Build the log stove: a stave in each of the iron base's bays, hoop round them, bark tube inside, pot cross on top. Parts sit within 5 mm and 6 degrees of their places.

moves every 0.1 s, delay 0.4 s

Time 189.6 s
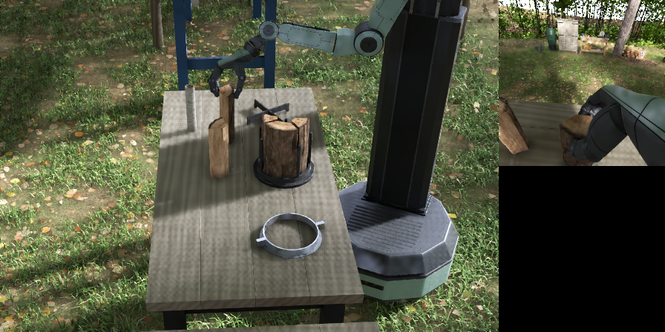C537 R484809776489587452402500521048t520523648i527588649m505592650r484585646e606764790

R522455490500490500500
R527453488500488500500
R529455486500486500500
R531457485500486499500
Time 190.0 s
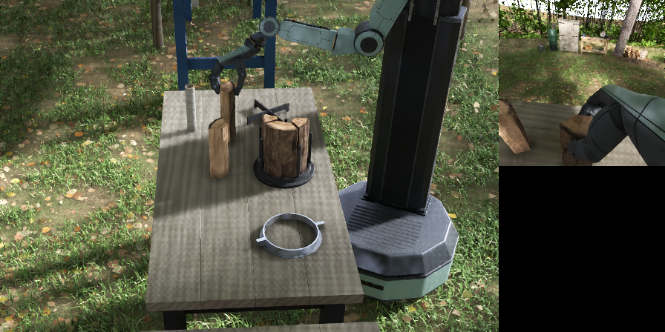C537 R486802775491587452402500518047t520522648i526588650m504591650r483584645e607765790

R532458484500486499500
R534461481499485499500
R536465478499484499500t500529493m501488497
R538474474500484500500
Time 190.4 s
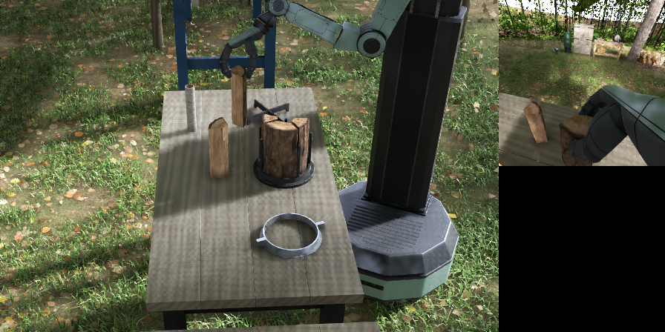C537 R499783769499587451400499500047t520522649i526587650m504591650r483583645e609765790

R541484470500484500500
R543493467500484499500
R543499466500485499500
R541504467499486499500
